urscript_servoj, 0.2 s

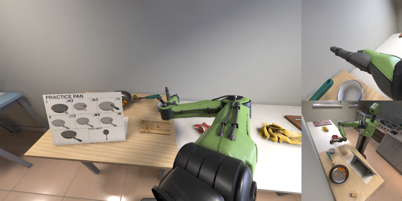R joints -28 81 122 -92 171, 422 -552 123, 73 -38 -57, -35 -92 17, 11, tips 101 56 80, 23 80 105, 5 84 111, -13 78 106. Torso joints 684. Base. Head -46 40. Camera 110 -61 590, 54 -55 -64, -71 -70 0
servoj([-0.4859, 1.4135, 2.1311, -1.6123, 2.9794])
rq_move(227)
set_thumb([0.101, 0.056, 0.080])
set_index([0.023, 0.080, 0.105])
set_middle([0.005, 0.084, 0.111])
set_ring([-0.013, 0.078, 0.106])
set_torso([0.684])
set_base([0.000, 0.000, 0.0000])
set_head([-0.7952, 0.6929])

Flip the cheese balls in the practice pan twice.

servoj([-0.4845, 1.4112, 2.1311, -1.6135, 2.9774])
rq_move(194)
set_thumb([0.108, 0.042, 0.076])
set_index([0.024, 0.080, 0.105])
set_base([0.000, 0.000, 0.0002])
set_head([-0.7971, 0.6938])
